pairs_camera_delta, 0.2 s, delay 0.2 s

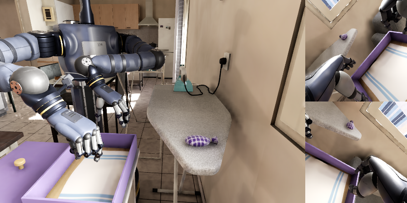R -171 142 466, 0 94 34, 98 6 -18, 22, tips 15 21 124, 15 73 125, 6 44 74, -10 40 66, -21 39 60. L -154 73 657, 0 94 33, -92 -13 36, 96, tips 15 12 123, 20 -104 125, 4 -99 125, -13 -98 123, -28 -96 106. Base. Camera 1192, 0 -94 -33

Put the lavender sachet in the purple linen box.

R: grip=+4 thumb thumb_x=+0 thumb_y=-4 thumb_z=+1 index index_x=+0 index_y=+5 index_z=+1 middle middle_x=+0 middle_y=+1 middle_z=+6 ring ring_x=+0 ring_y=+0 ring_z=+3 little little_x=+0 little_y=+0 little_z=+0 | L: position x=+0 y=+0 z=+0 thumb thumb_x=+0 thumb_y=+0 thumb_z=+0 index index_x=+1 index_y=-1 index_z=+0 middle middle_x=+1 middle_y=-7 middle_z=+0 ring ring_x=+0 ring_y=-10 ring_z=-2 little little_x=+1 little_y=-8 little_z=-4 | base forward=+0 left=+0 turn_left=+0.0
